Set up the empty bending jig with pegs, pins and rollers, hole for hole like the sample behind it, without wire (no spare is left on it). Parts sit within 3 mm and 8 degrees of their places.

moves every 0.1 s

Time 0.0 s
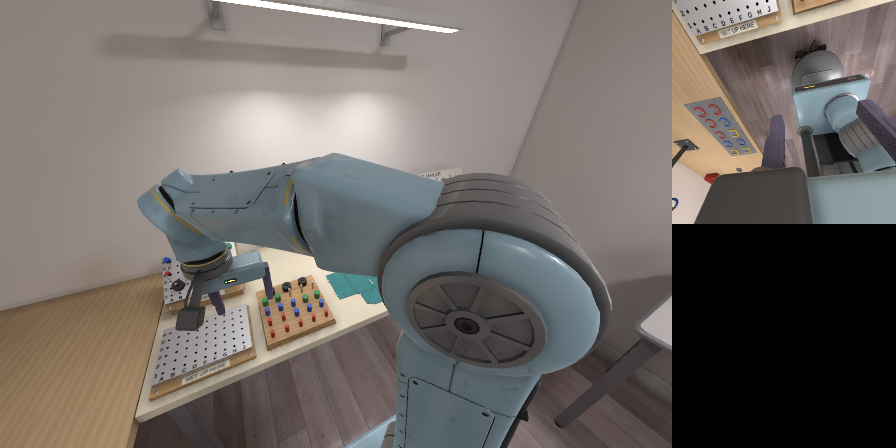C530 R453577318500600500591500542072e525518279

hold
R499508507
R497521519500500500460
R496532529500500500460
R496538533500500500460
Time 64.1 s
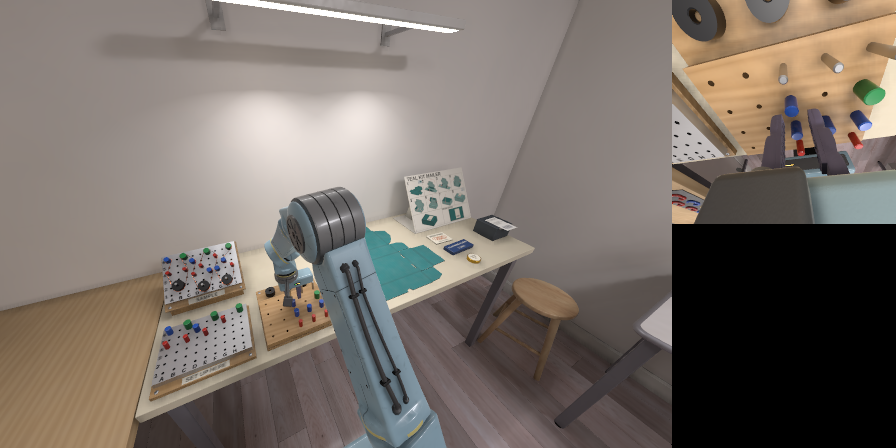C530 R465639377500600500590500543024e499536324

hold
hold
R500507500
R501515501
R501515501
R501511500500500500476
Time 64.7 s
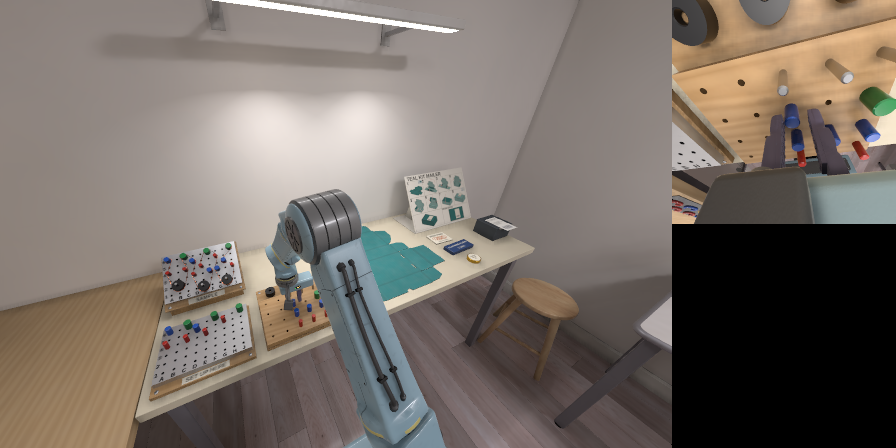C530 R465643378500600500590500543024e498538326

R501506500
hold
hold
R500498500
R500492500
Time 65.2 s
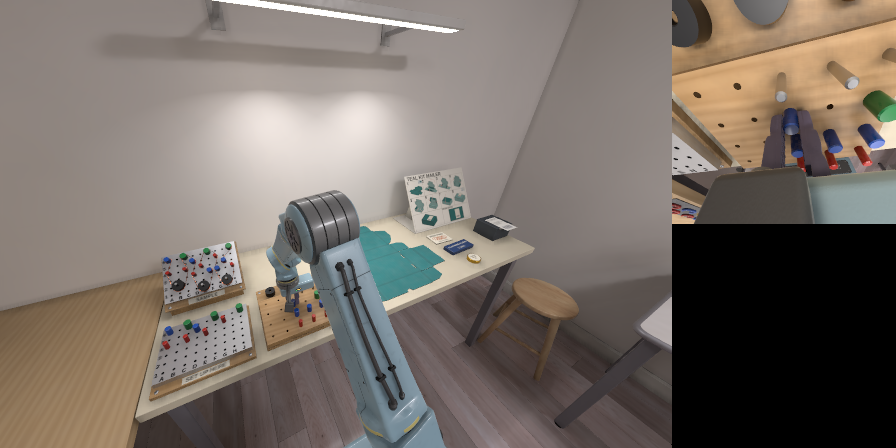C530 R465645378500600500590500543014e497539326

R499484499
R489478495
R477476490
R465483484
R457492481
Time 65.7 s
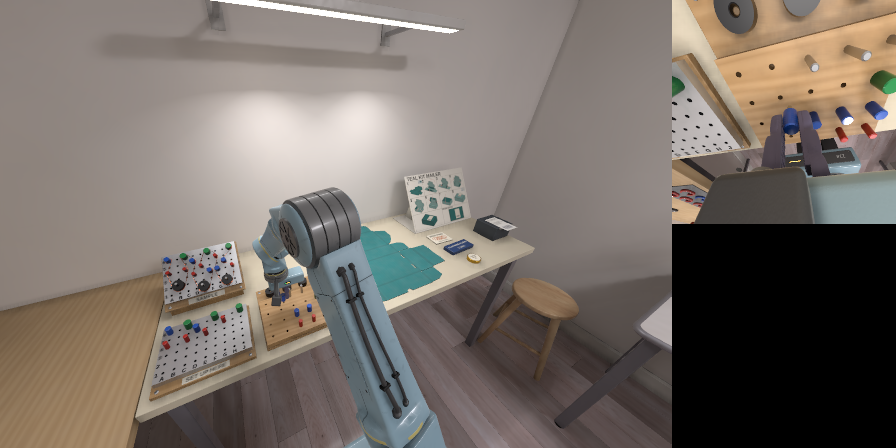C530 R456634374500600501590500543014e496536320

R454498479
R454500479
R455500480
R456502480
R461505482
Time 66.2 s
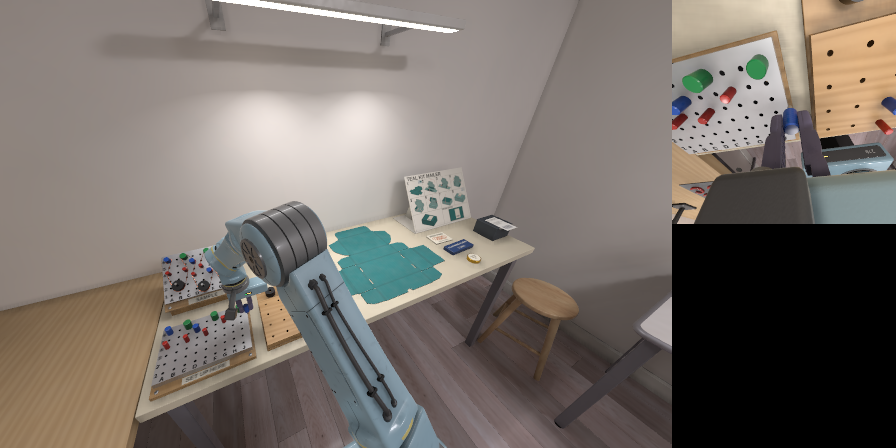C530 R433634363500600500590500543014e483540316

R469509486
R483510493
R494510497
R500506500
R501504500
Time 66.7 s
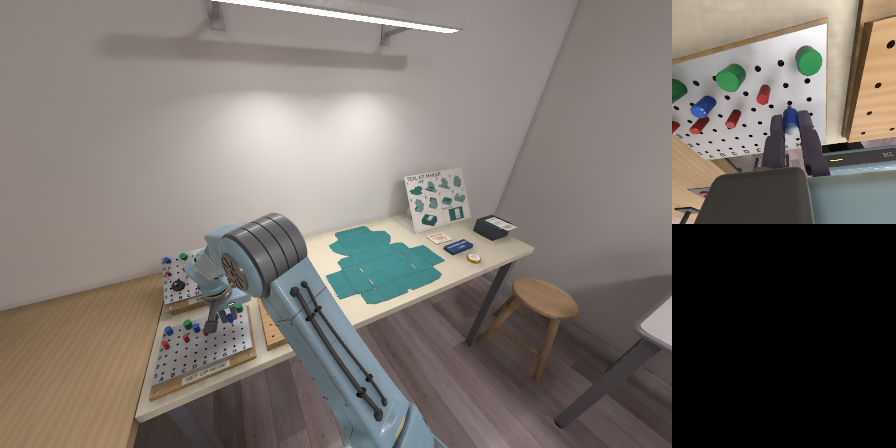C530 R422639358500600500590500543014e477544316

hold
hold
hold
R500502500
R500504500
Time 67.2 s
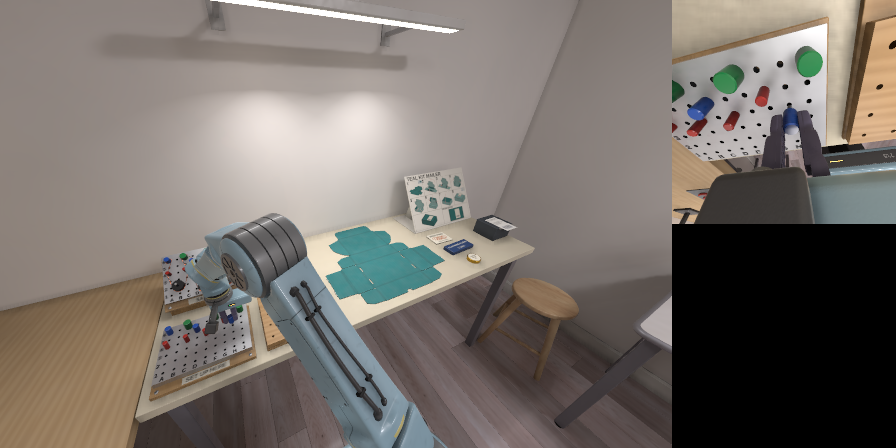C530 R422639358500600500590500543014e477544316

R500506500
R500506500500501500500
R499508500
R500510500
R500507500
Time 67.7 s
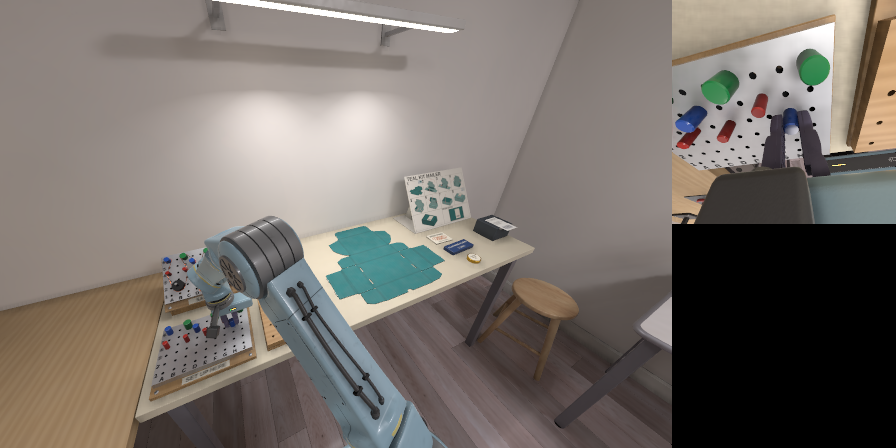C530 R422644358500600500591500542014e476546317

hold
hold
R500501500500500500510
R500501500500500500505
hold
hold
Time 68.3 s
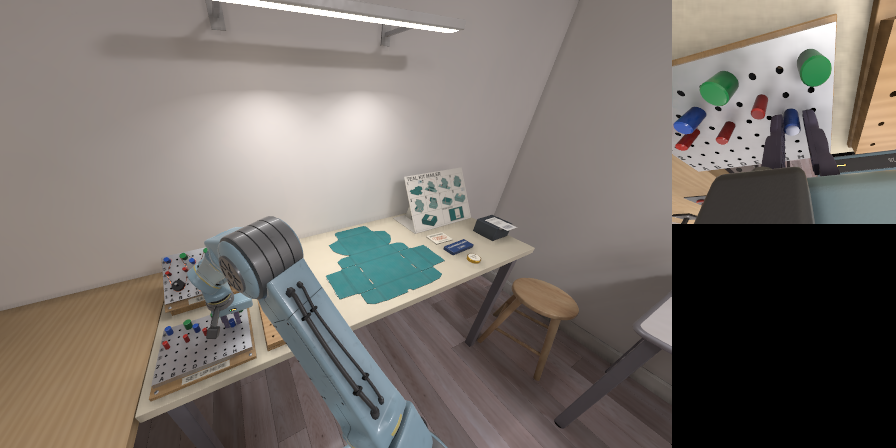C530 R422644358500600500591500542019e476546317

R500498500
R499495500
R499488500
R499478500
R511475500
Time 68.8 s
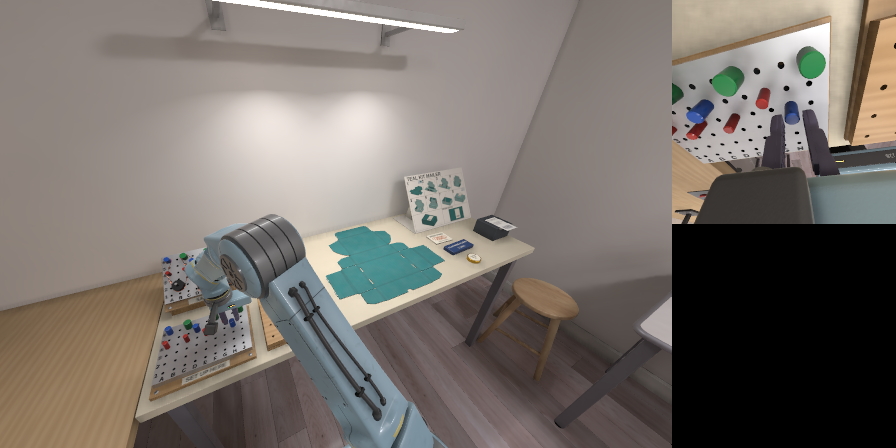C530 R422639358500600500591500542019e477544316

R531481500
R546490501
R551496501
R550499500
R550500500
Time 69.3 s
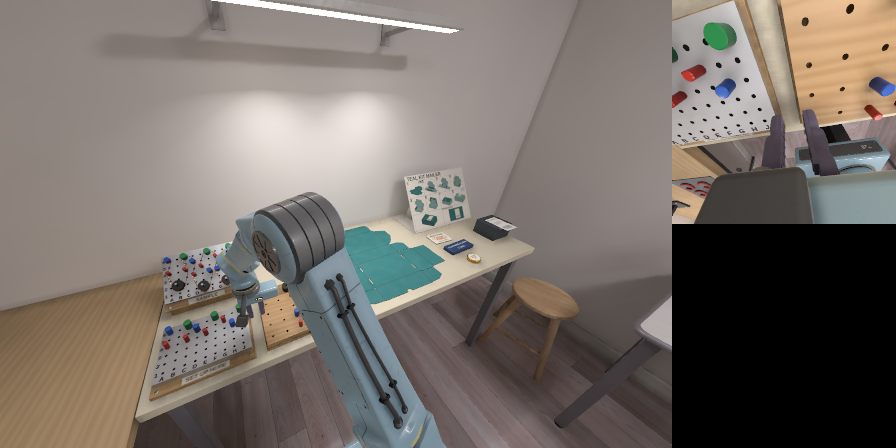C530 R445633358500600500591500542019e492533312

R550500500
R551501501
R546503501
R540507500
R527509500
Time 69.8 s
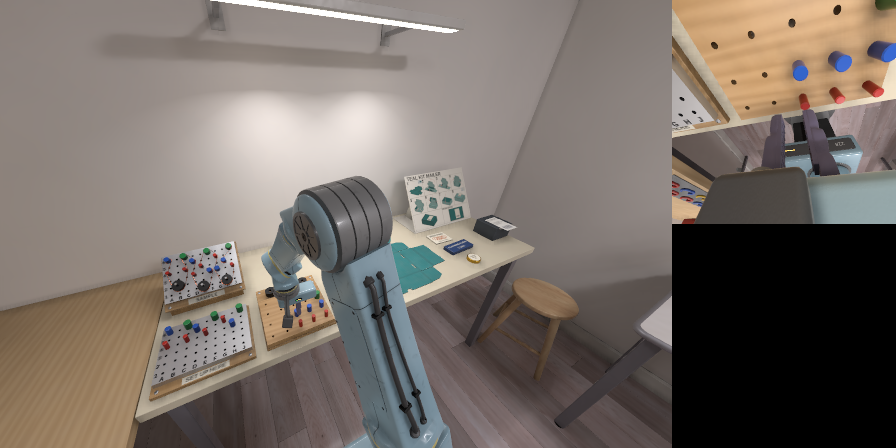C530 R469634359500600500591500542019e505527310

R512510500
R502509500
R499506500
hold
hold
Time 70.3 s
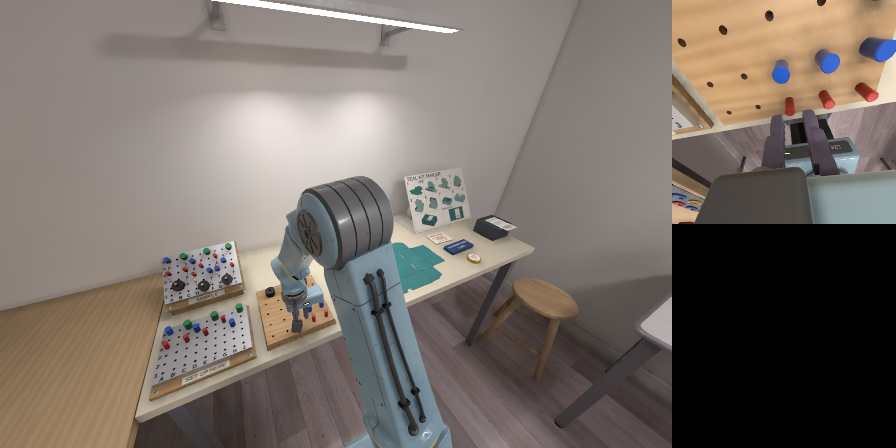C530 R474639359500600500591500542019e505528312

hold
R500508500
R500515501
R500515501
R501511500500499500481
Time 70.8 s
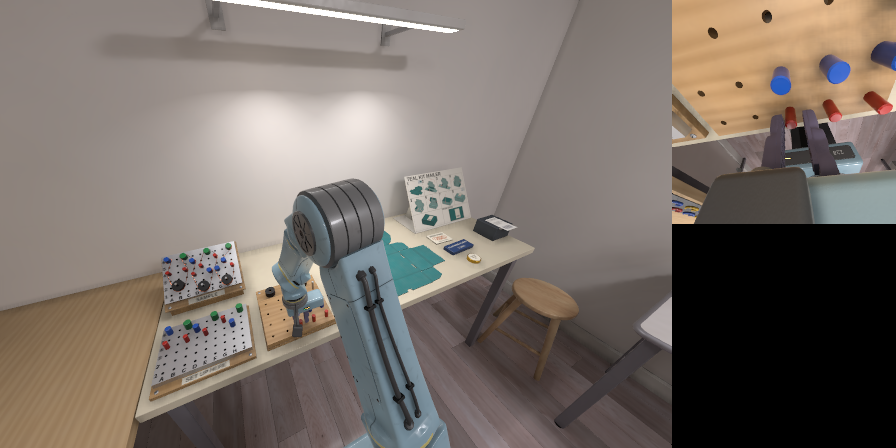C530 R474643359500600500591500542019e503530315

R502506500
R502502501500500500500
hold
R500499500
R500492500
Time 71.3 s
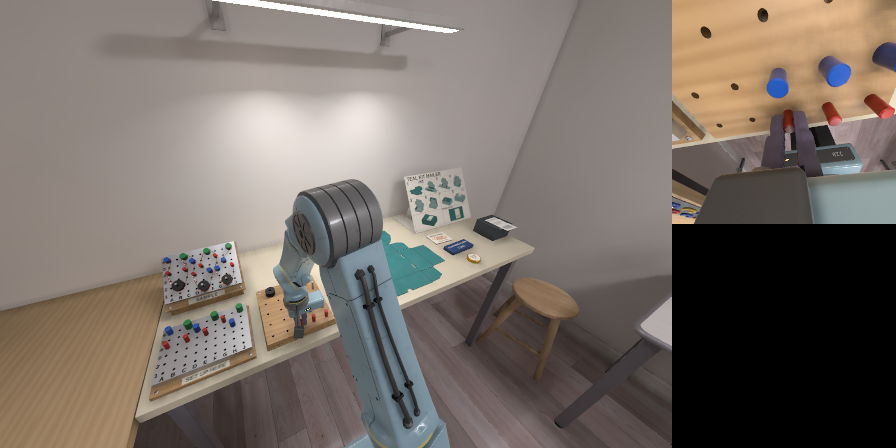C530 R474644359500600500591500542010e503530316

R498484499
R487478497
R473476494
R460483491
R453492490
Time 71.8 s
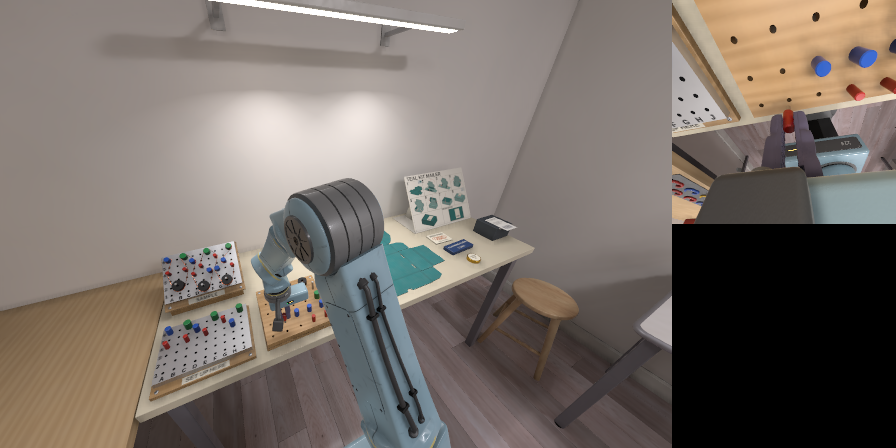C530 R461634356500600500591500542010e502528310

R449498489
R448500488
R449500489
R449500489
R450501489
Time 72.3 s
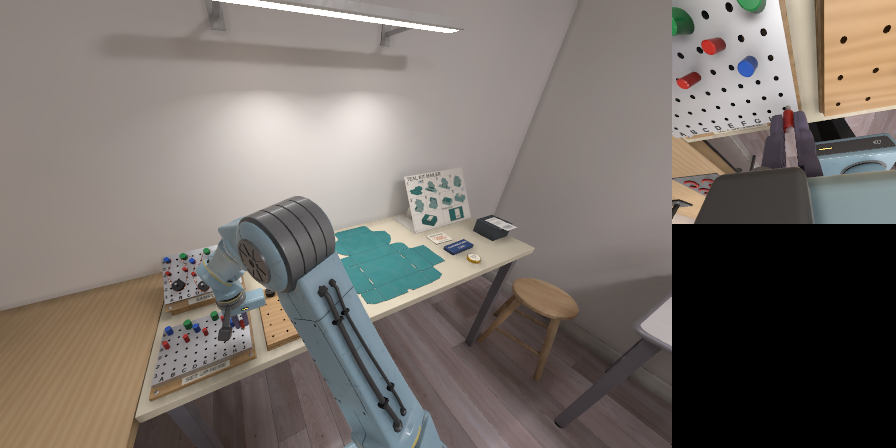C530 R433634349500600500591500542010e487534309

R449501488
R449501489
R451501489
R456505490
R464509492
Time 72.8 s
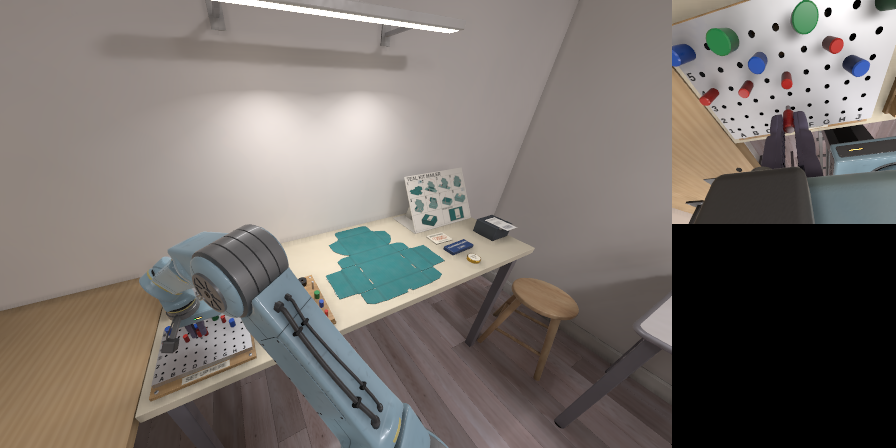C530 R407635343500600500591499542010e472545309

R481510496
R494509499
R500506500
R500504500
hold
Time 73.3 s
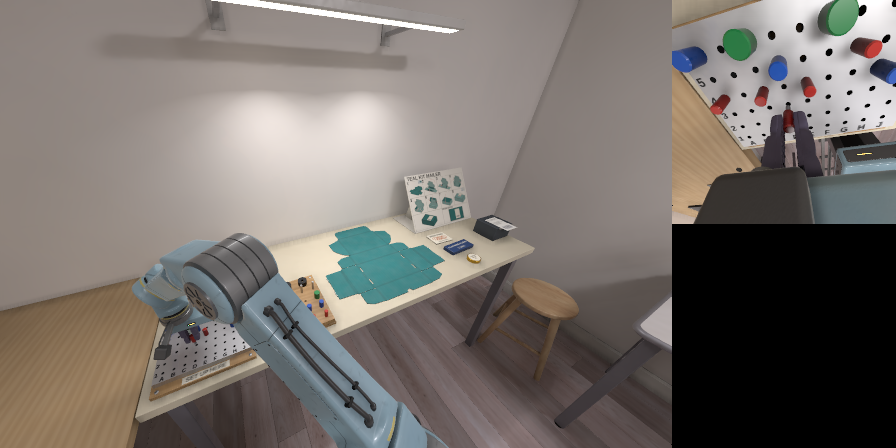C530 R404639343500600500591500542010e467549309

hold
hold
R500502500
R500504500
R500506500
R500507500
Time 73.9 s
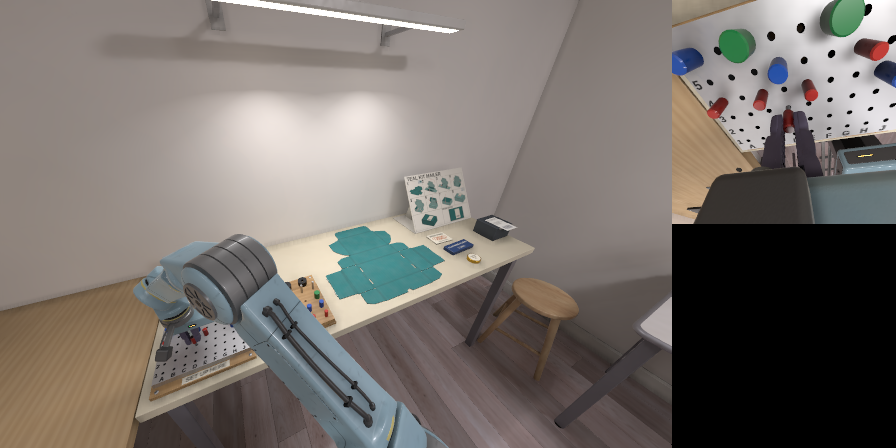C530 R404641343500600500591500542010e467549310

R500509500
R500512500
R500513500
hold
hold
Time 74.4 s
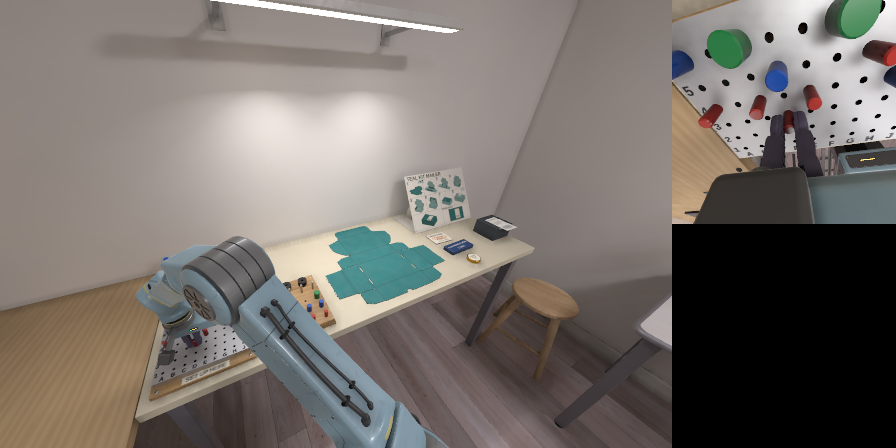C530 R404644343500600500591500542010e466551310

R500500500500500500510
R500500500500500500505
hold
R500500500
R500499500
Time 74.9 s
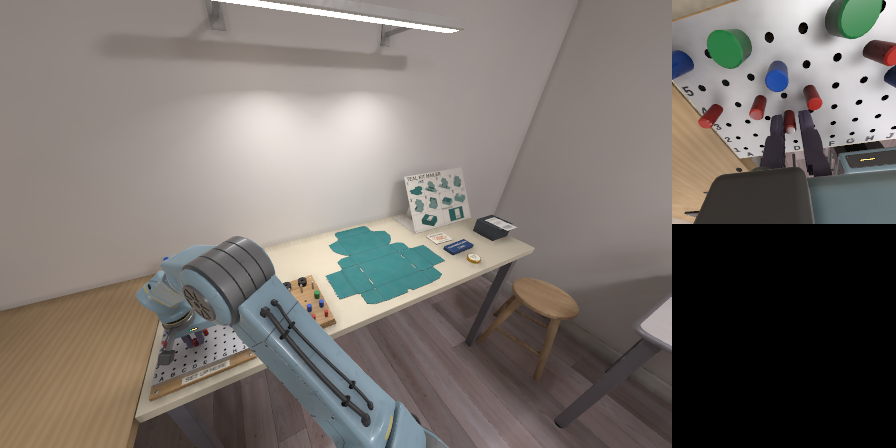C530 R404644343500600500591500542015e466551310

R499496500
R499491499
R500486499
R507481503
R520475508
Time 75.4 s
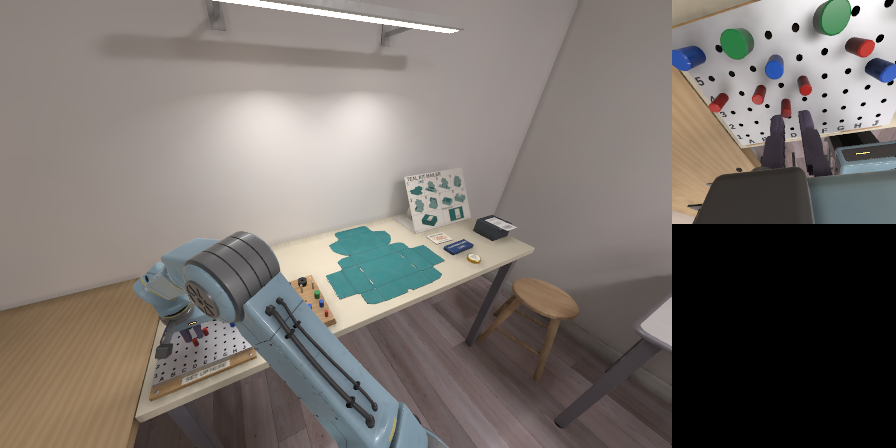C530 R406637343500600500591500543015e468548309

R534477513500500500509
R543486517
R546495518
R547499518
R547500518
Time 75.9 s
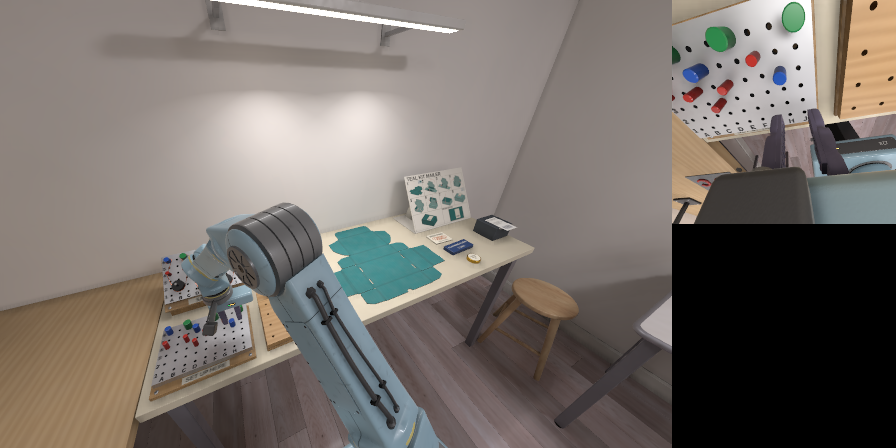C530 R429632353500600500590500543024e483537311

R548500518
R548499518
R547500518
R547501519
R547502518
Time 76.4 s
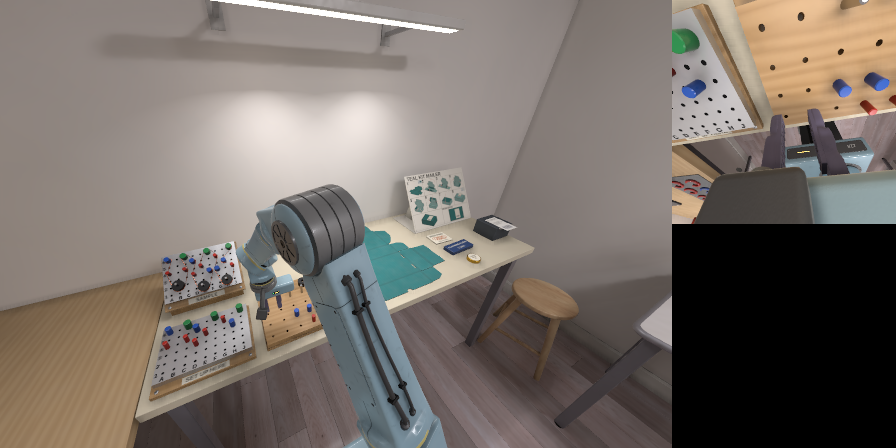C530 R456632363500600500590500543024e497531313

R544506516
R534512513
R522515509
R510513504
R502508501
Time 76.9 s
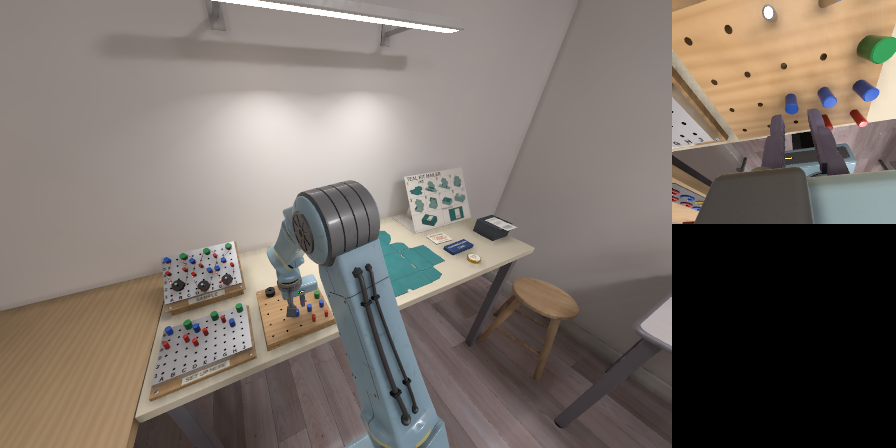C530 R469637368500600500590500543024e503531317

R500505500
hold
hold
hold
R500508500
R500515500
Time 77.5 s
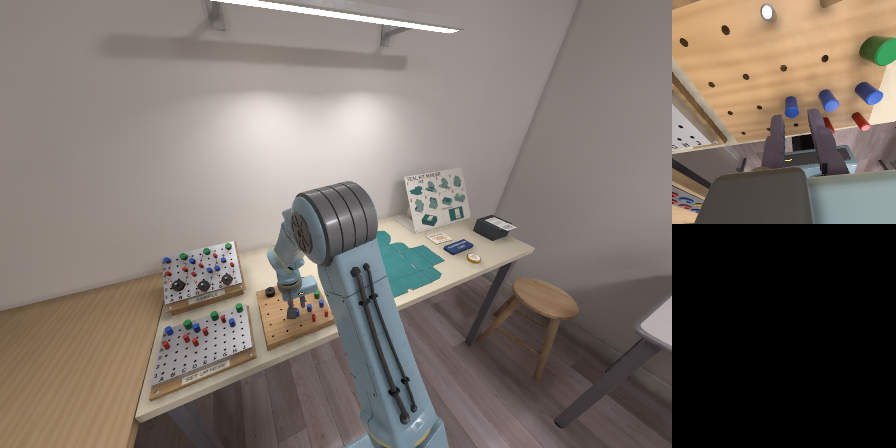C530 R469640368500600500590500543024e502532319

R500516500
R501511500500500500476
hold
R501502501
hold
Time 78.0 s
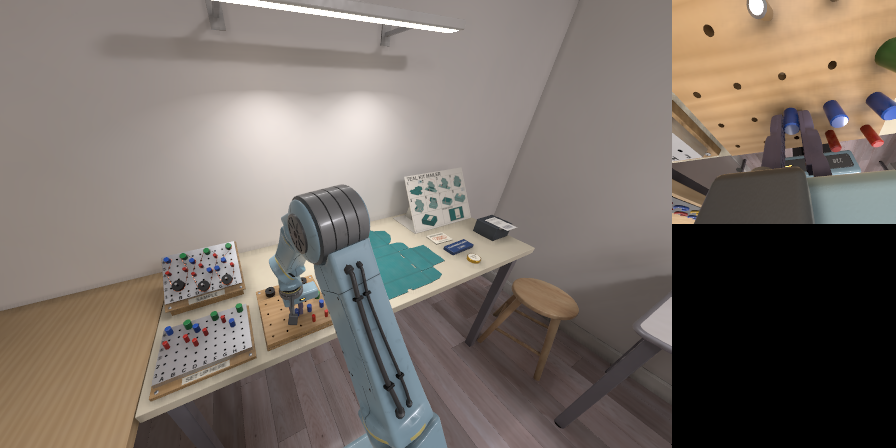C530 R469645368500600500591500542015e500534321

R500499500
R500492500
R498483499
R488477496
R475476491
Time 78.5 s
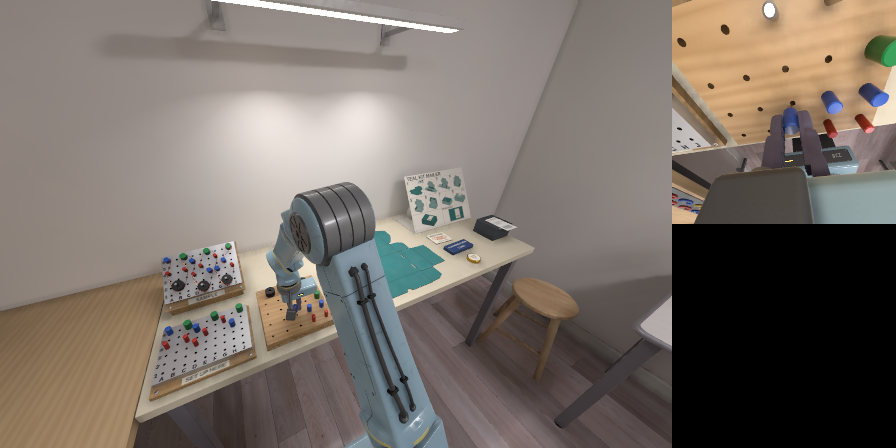C530 R468640368500600500591500542014e501532318

R464484486
R457493484
R453498483
R453500483e474509493
R452500483
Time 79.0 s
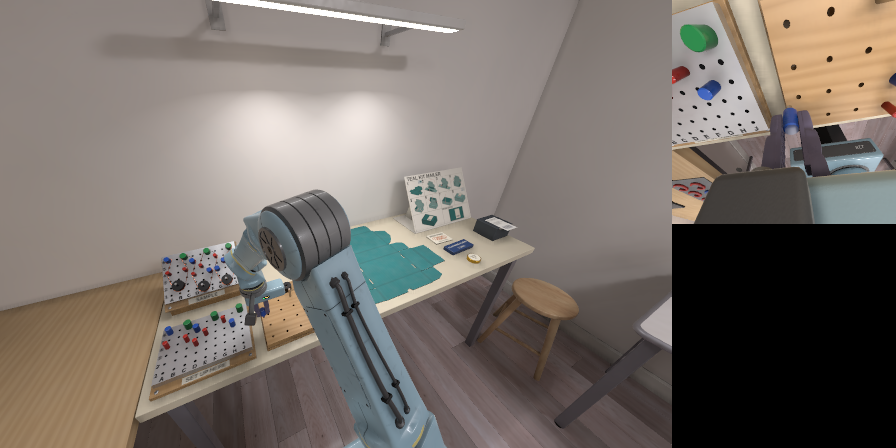C530 R444634359500600500591500542014e491534313

R451500482
R453500483
R454502483
R458506485
R467509488
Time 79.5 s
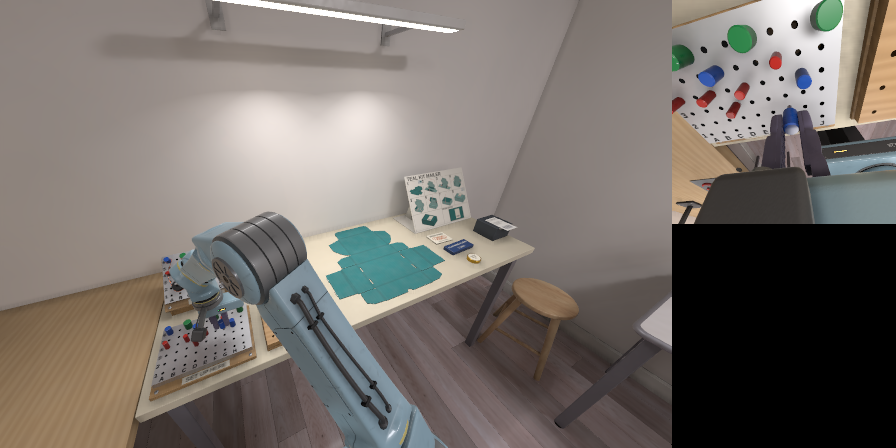C530 R421634350500600500590500543014e477541310

R482510494
R494509498
R500506500
R501504500
hold
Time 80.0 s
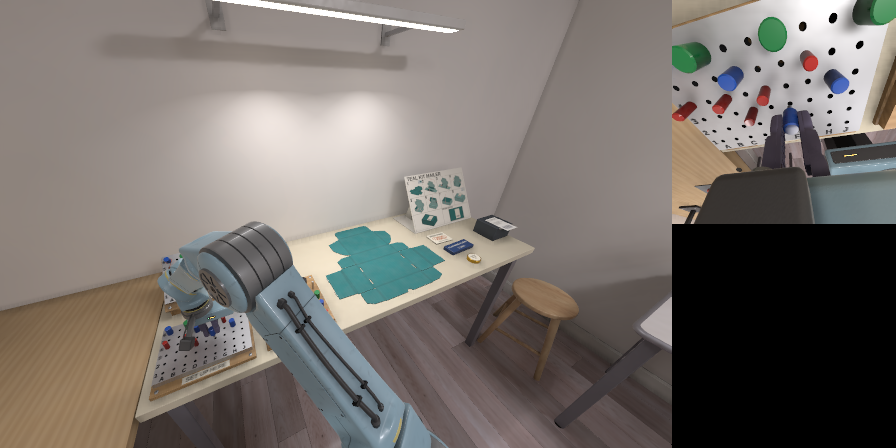C530 R414639347500600500590500543014e473545310

hold
hold
R500502500
R500504500
R500506500
R500507500
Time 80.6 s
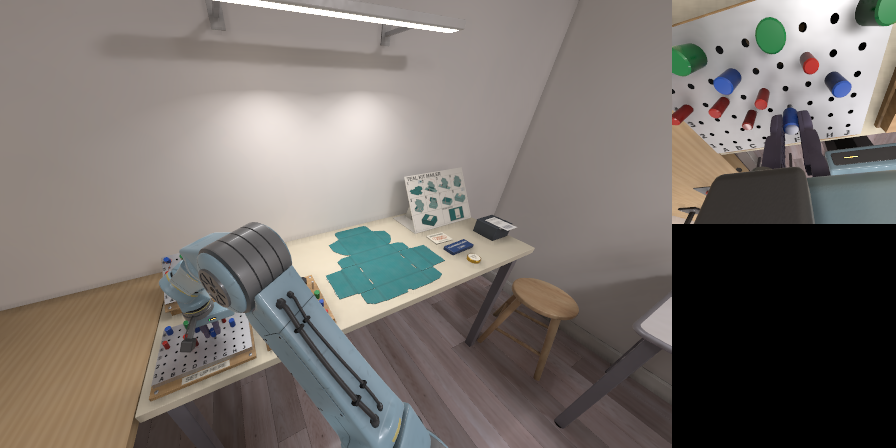C530 R414641347500600500590500543014e472545311

R500509500
R500510500
R500506500
R500502500
hold
hold
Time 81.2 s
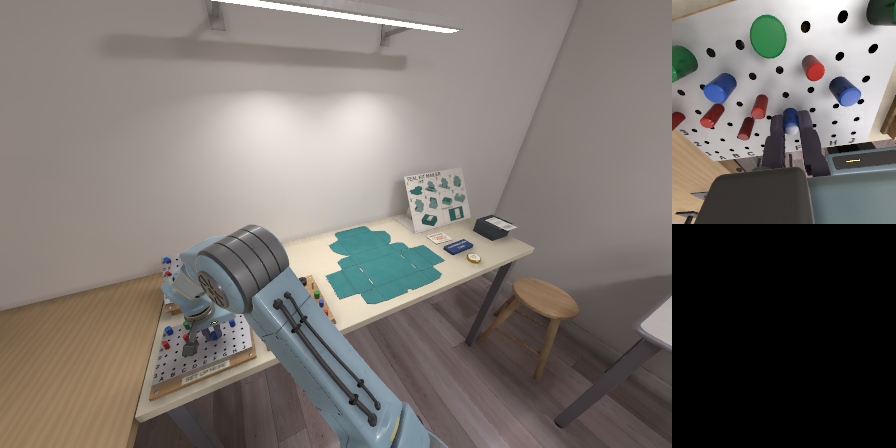C530 R414644347500600500591500542014e471546312

R500501500500500500510
R500501500500500500505
hold
hold
R500498500
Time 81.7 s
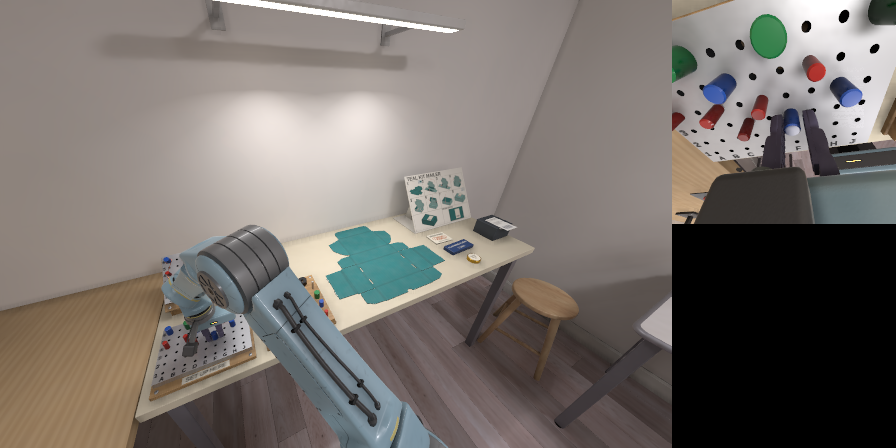C530 R414644347500600500591500542019e471547312

R499496500
R499488500
R500477499
R511475504
R531482512
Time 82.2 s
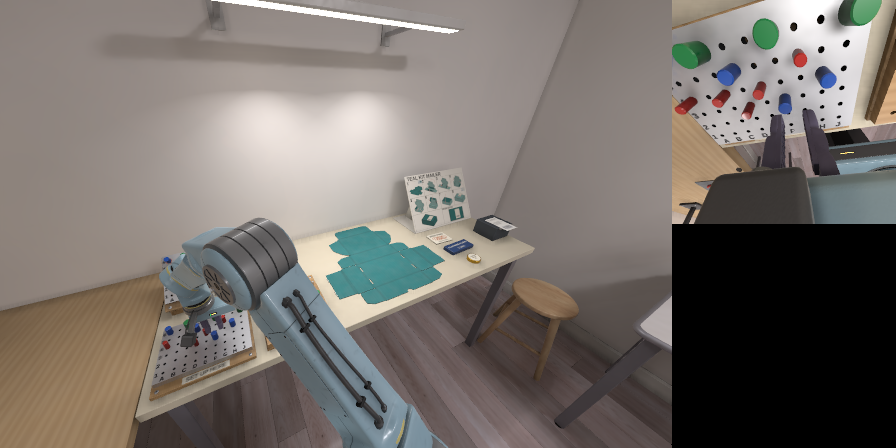C530 R418635349500600500591500543019e475543310

R547490518500500500505
R551496519
R551499520
R552500520
R552500520
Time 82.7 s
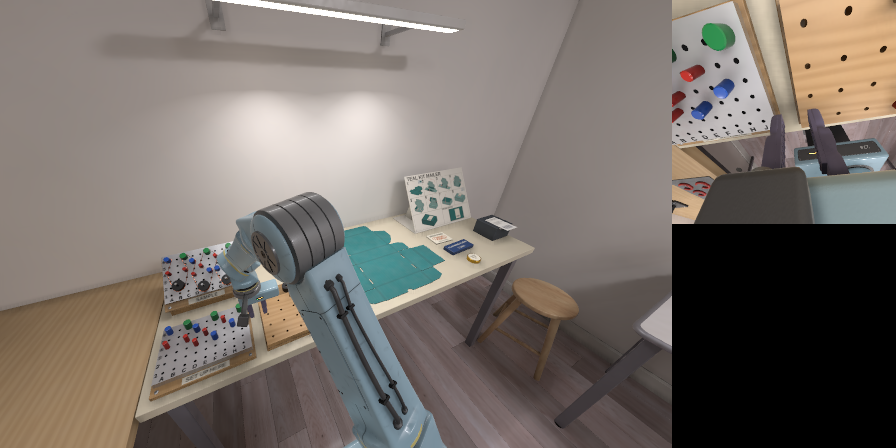C530 R446633360500600500590500543024e491534313

R552500520
R552500519
R551501519
R547503518
R542507516
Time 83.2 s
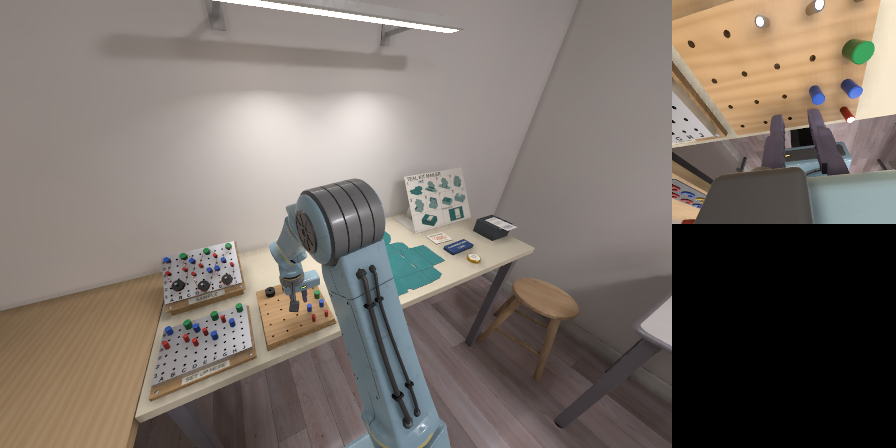C530 R473634370500600500590500543024e504530316

R529510511
R512510505
R502508501
R499505500
hold
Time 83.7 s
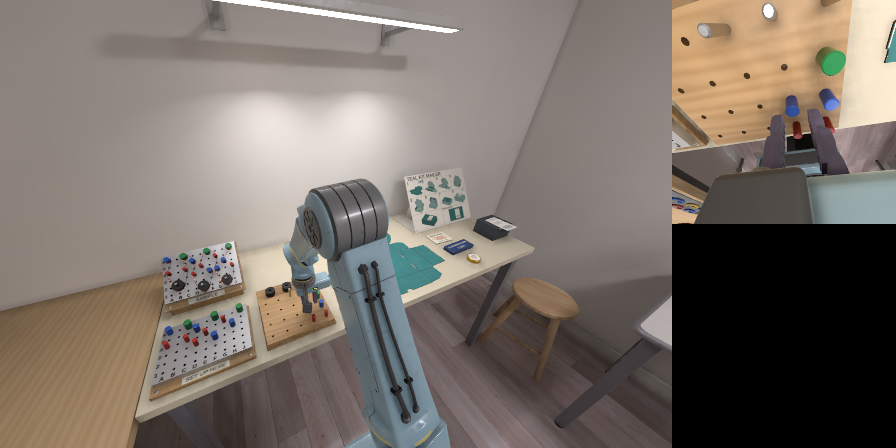C530 R478639372500600500590500543024e506531319

R500501500
hold
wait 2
R500507500
R501514500
R501515501
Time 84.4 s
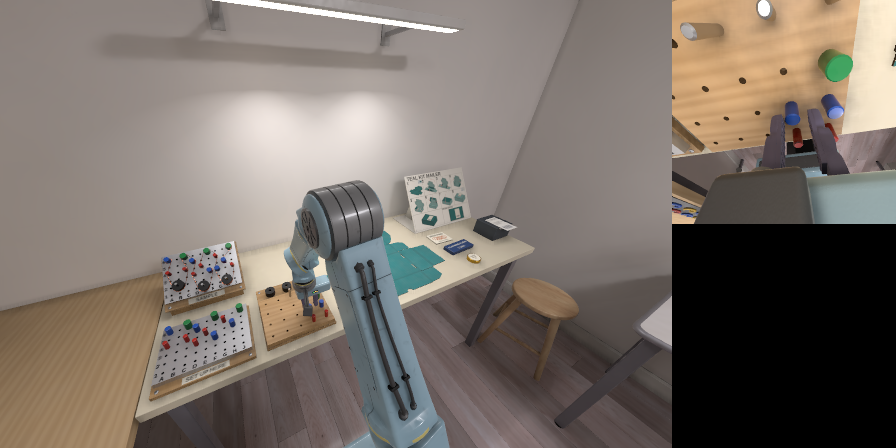C530 R479643373500600500590500543024e505533321

R501511500500500500476
R501506500
R501502501
hold
R500499500
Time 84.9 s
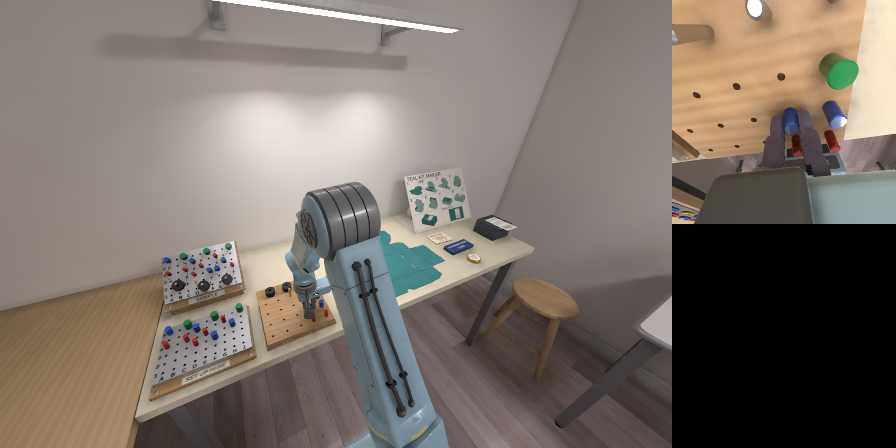C530 R479645373500600500590500543014e504534323

R500492500
R499484500500502500500
R492478497500508500500
R483478494500514500500
R473484491500516500500
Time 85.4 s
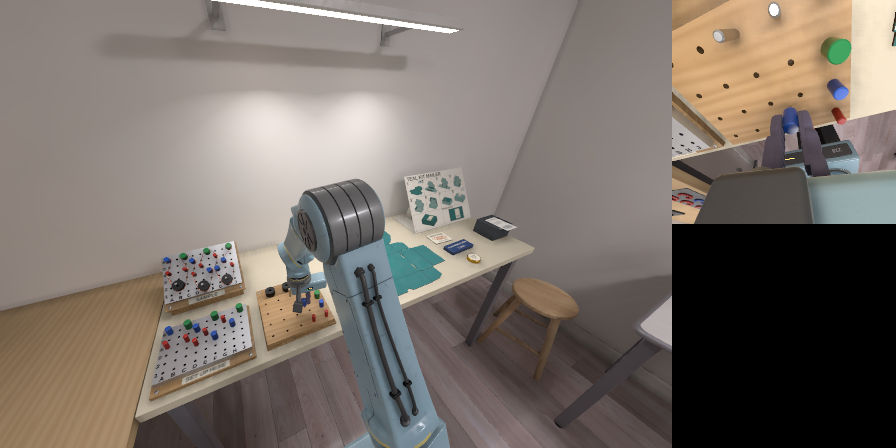C530 R474635371500600501596500529014e504531317

R466490489500517500500
R462495487500517500500
R462499486499517500500
R462500487499517500500
R462500487500516500500
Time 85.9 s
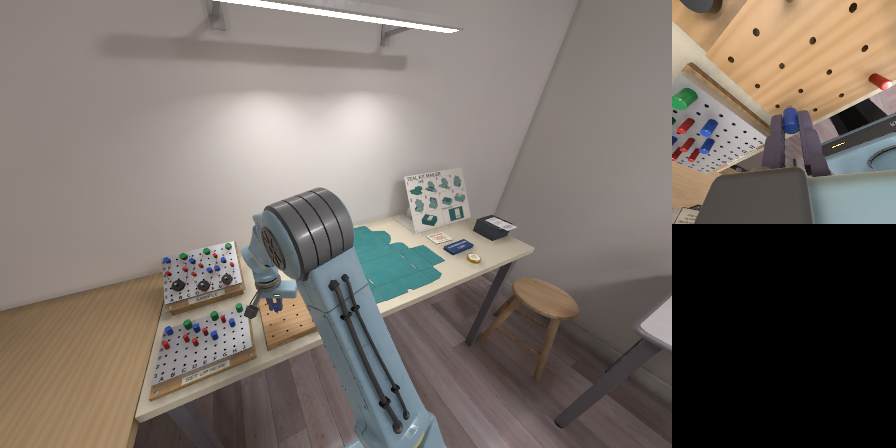C530 R453634364501600500600499496014e494533312

R462500487500517501500
R462500487500517501500
R462501487500517500500
R462500487500517500500
R462501487500517500500
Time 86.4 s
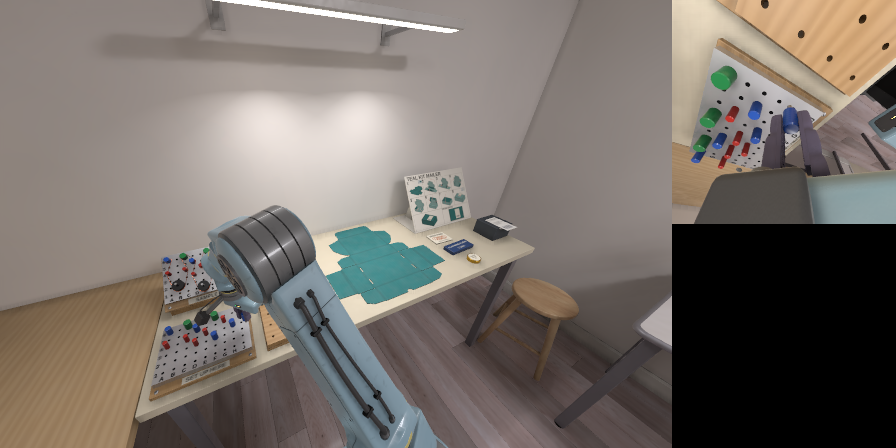C530 R432634356500600500593500464014e481537308

R463502488500516500500
R470505490500516500500
R477508492500516501500
R487509495500510501500
R496509499
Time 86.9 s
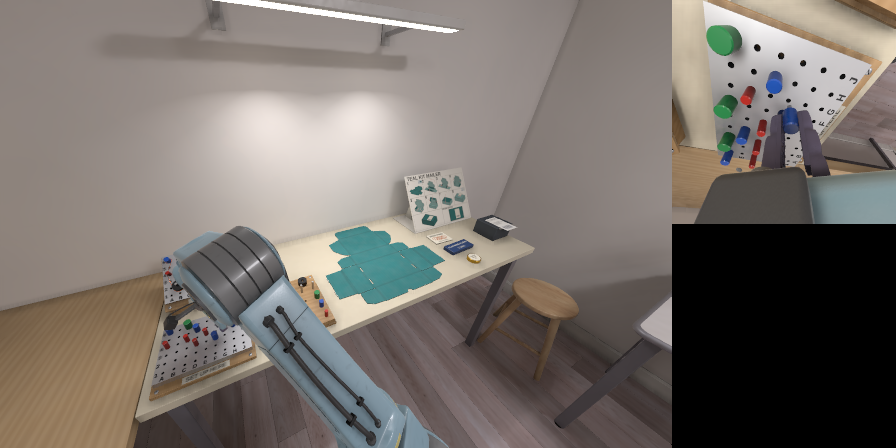C530 R420637352500600500582500442014e471543305

R500507500
R500504500
R500502500
hold
hold
hold
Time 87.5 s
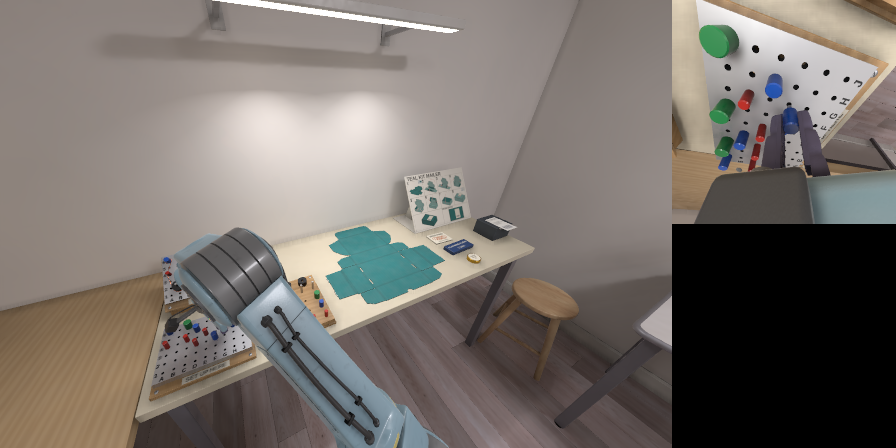C530 R420639352500600500582500443014e470544305

R500502500
R499504500
R499506500
R500507500
R500509500
